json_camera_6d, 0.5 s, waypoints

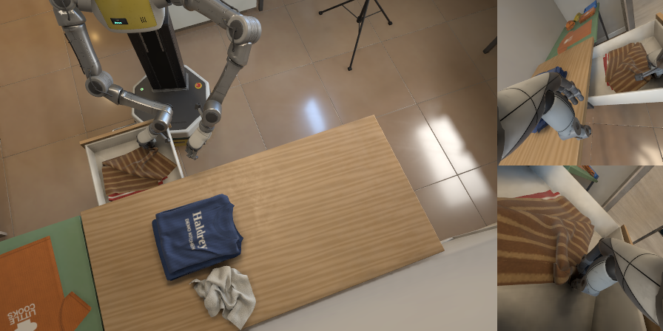R -524 -103 1919, -7 27 96, -93 34 -17, 1, tips 16 36 135, 25 55 136, 7 52 136, -11 51 132. L -231 -81 1656, 0 33 94, 65 -72 25, 55, tips 13 -15 134, 25 -86 135, 6 -87 135, -11 -87 131. Base. Camera 2459, 0 -33 -94
{"right": {"position": [-0.524, -0.103, 1.919], "rotation": [0.369, 0.901, -0.229, -0.927, 0.337, -0.168], "gripper": 0.001, "thumb": [0.016, 0.036, 0.135], "index": [0.025, 0.055, 0.136], "middle": [0.007, 0.052, 0.136], "ring": [-0.011, 0.051, 0.132]}, "left": {"position": [-0.231, -0.081, 1.656], "rotation": [-0.761, -0.613, 0.213, 0.649, -0.718, 0.252], "gripper": 0.055, "thumb": [0.013, -0.015, 0.134], "index": [0.025, -0.086, 0.135], "middle": [0.006, -0.087, 0.135], "ring": [-0.011, -0.087, 0.131]}, "base": [0.000, 0.000, 0.000]}

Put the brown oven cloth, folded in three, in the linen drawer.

{"right": {"position": [-0.527, -0.106, 1.914], "rotation": [0.377, 0.893, -0.245, -0.924, 0.343, -0.170], "gripper": 0.000, "thumb": [0.019, 0.063, 0.126], "index": [0.022, 0.042, 0.131], "middle": [0.006, 0.045, 0.132], "ring": [-0.011, 0.051, 0.132]}, "left": {"position": [-0.231, -0.080, 1.656], "rotation": [-0.761, -0.613, 0.213, 0.649, -0.718, 0.252], "gripper": 0.056, "thumb": [0.012, -0.015, 0.134], "index": [0.025, -0.086, 0.135], "middle": [0.006, -0.087, 0.135], "ring": [-0.011, -0.087, 0.131]}, "base": [0.000, 0.000, -0.001]}
